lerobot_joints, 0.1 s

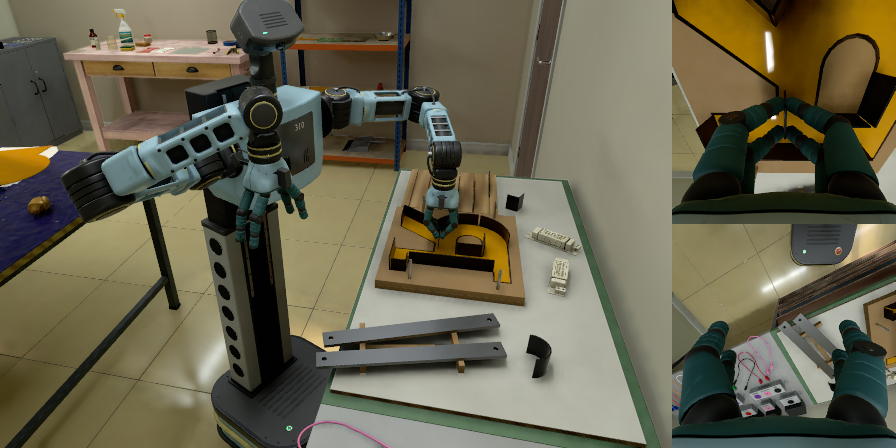R joints 128 73 -95 125 -62 109 146, 337 -270 326, 0 0 -100, 0 100 0, 112, tips 19 -66 131, 19 66 131, -19 66 131, -19 -66 131. L joints 82 63 -91 116 -97 84 78, 424 244 93, 0 0 -100, 91 42 0, 0, tips 19 8 130, 19 -6 130, -19 -5 131, -19 8 130. Torso joints 702. Base. Camera 957 -815 794, -56 66 -50, 77 63 -3
{"right_j1.pos": 128.1, "right_j2.pos": 73.2, "right_j3.pos": -94.7, "right_j4.pos": 124.8, "right_j5.pos": -61.9, "right_j6.pos": 109.2, "right_j7.pos": 146.0, "right_grip.pos": 100, "right_thumb_x.pos": 18.6, "right_thumb_y.pos": -65.9, "right_thumb_z.pos": 131.1, "right_index_x.pos": 18.6, "right_index_y.pos": 65.7, "right_index_z.pos": 131.2, "right_middle_x.pos": -18.6, "right_middle_y.pos": 65.7, "right_middle_z.pos": 131.2, "right_ring_x.pos": -18.6, "right_ring_y.pos": -65.7, "right_ring_z.pos": 131.2, "left_j1.pos": 81.9, "left_j2.pos": 63.3, "left_j3.pos": -91.2, "left_j4.pos": 115.7, "left_j5.pos": -96.9, "left_j6.pos": 83.9, "left_j7.pos": 77.8, "left_grip.pos": 0, "left_thumb_x.pos": 18.5, "left_thumb_y.pos": 8.0, "left_thumb_z.pos": 130.1, "left_index_x.pos": 18.6, "left_index_y.pos": -5.7, "left_index_z.pos": 130.4, "left_middle_x.pos": -18.6, "left_middle_y.pos": -5.4, "left_middle_z.pos": 130.8, "left_ring_x.pos": -18.6, "left_ring_y.pos": 8.1, "left_ring_z.pos": 130.2, "t1.pos": 702.4, "forward.pos": 0.0, "left.pos": 0.0, "turn_left.pos": 0.0}

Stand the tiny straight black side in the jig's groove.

{"right_j1.pos": 128.1, "right_j2.pos": 73.2, "right_j3.pos": -94.7, "right_j4.pos": 124.8, "right_j5.pos": -61.9, "right_j6.pos": 109.2, "right_j7.pos": 146.0, "right_grip.pos": 100, "right_thumb_x.pos": 18.6, "right_thumb_y.pos": -65.8, "right_thumb_z.pos": 131.2, "right_index_x.pos": 18.6, "right_index_y.pos": 65.7, "right_index_z.pos": 131.2, "right_middle_x.pos": -18.6, "right_middle_y.pos": 65.7, "right_middle_z.pos": 131.2, "right_ring_x.pos": -18.6, "right_ring_y.pos": -65.7, "right_ring_z.pos": 131.2, "left_j1.pos": 81.8, "left_j2.pos": 63.3, "left_j3.pos": -91.2, "left_j4.pos": 116.1, "left_j5.pos": -96.9, "left_j6.pos": 83.9, "left_j7.pos": 78.7, "left_grip.pos": 0, "left_thumb_x.pos": 18.5, "left_thumb_y.pos": -2.9, "left_thumb_z.pos": 125.1, "left_index_x.pos": 18.6, "left_index_y.pos": 12.1, "left_index_z.pos": 120.7, "left_middle_x.pos": -18.6, "left_middle_y.pos": 12.2, "left_middle_z.pos": 120.9, "left_ring_x.pos": -18.6, "left_ring_y.pos": -8.6, "left_ring_z.pos": 121.2, "t1.pos": 702.4, "forward.pos": 0.0, "left.pos": 0.0, "turn_left.pos": 0.0}
